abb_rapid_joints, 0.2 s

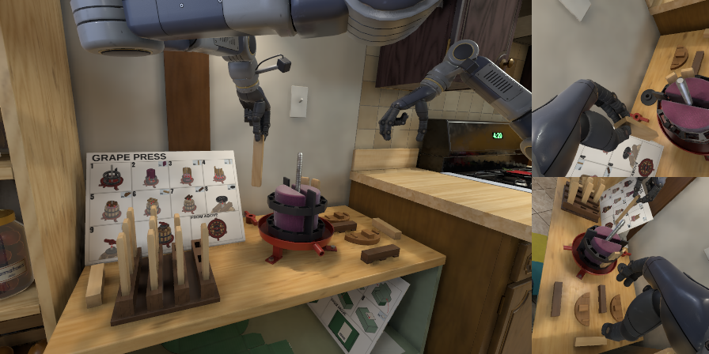R joints 67 57 -55 116 85 -98 -22, 387 -209 343, 0 0 -100, 50 87 0, 69, tips 15 4 124, 24 89 126, 6 88 125, -10 40 66, -21 39 59. L joints 52 87 -83 93 88 -60 -1, 539 164 327, 0 0 -100, -75 66 0, 7, tips 15 -36 124, 23 -58 125, 5 -58 125, -10 -42 56, -22 -41 51. Torso joints 657. Base. Camera -131 421 383, 90 -38 -23, -38 -92 4
T_ROB_R: MoveAbsJ [66.6,57.0,-55.3,116.2,85.4,-98.3,-22.0], vmax, fine, tool0;
T_ROB_R: g_MoveTo 69.3;
T_ROB_R: Set_thumb [14.7,4.4,124.2];
T_ROB_R: Set_index [23.9,88.9,125.6];
T_ROB_R: Set_middle [6.2,88.4,125.2];
T_ROB_R: Set_ring [-9.8,39.9,66.0];
T_ROB_R: Set_little [-21.0,39.5,59.5];
T_ROB_L: MoveAbsJ [52.1,86.6,-83.0,93.1,87.6,-60.2,-1.2], vmax, fine, tool0;
T_ROB_L: g_MoveTo 6.9;
T_ROB_L: Set_thumb [15.2,-35.8,123.7];
T_ROB_L: Set_index [23.1,-57.8,125.1];
T_ROB_L: Set_middle [5.4,-57.7,124.5];
T_ROB_L: Set_ring [-10.4,-42.2,56.0];
T_ROB_L: Set_little [-21.7,-41.3,51.0];
Set_torso [657.1];
Set_base [0.0,0.0,0.0];

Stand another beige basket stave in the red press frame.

T_ROB_R: MoveAbsJ [66.5,57.1,-55.2,116.2,85.5,-98.3,-22.0], vmax, fine, tool0;
T_ROB_R: Set_thumb [14.6,4.4,124.3];
T_ROB_R: Set_index [23.9,89.4,125.6];
T_ROB_R: Set_middle [6.1,88.6,125.2];
T_ROB_R: Set_ring [-9.9,40.0,65.7];
T_ROB_R: Set_little [-20.7,39.5,59.5];
T_ROB_L: MoveAbsJ [44.5,91.3,-84.1,94.5,79.4,-60.9,20.6], vmax, fine, tool0;
T_ROB_L: g_MoveTo 0.0;
T_ROB_L: Set_thumb [17.3,-52.0,117.3];
T_ROB_L: Set_index [21.7,-49.6,122.1];
T_ROB_L: Set_middle [5.2,-50.1,120.9];
T_ROB_L: Set_ring [-10.6,-42.4,55.7];
T_ROB_L: Set_little [-21.3,-41.2,50.9];
Set_base [0.0,0.2,0.0];
